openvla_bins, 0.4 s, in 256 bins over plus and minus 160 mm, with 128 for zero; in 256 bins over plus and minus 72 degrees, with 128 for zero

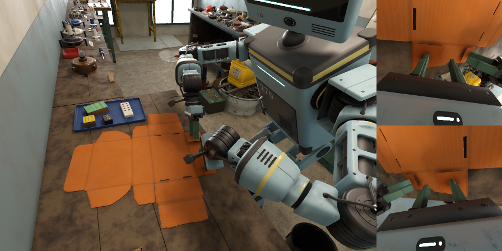R 24 37 803, 5 98 18, -23 -17 96, 50. L 55 117 711, -17 35 92, -15 -93 32, 50. Base. Camera 574, 7 -77 -64

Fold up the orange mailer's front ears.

120 79 109 141 127 130 117 128 102 81 115 129 125 115 128 128 128
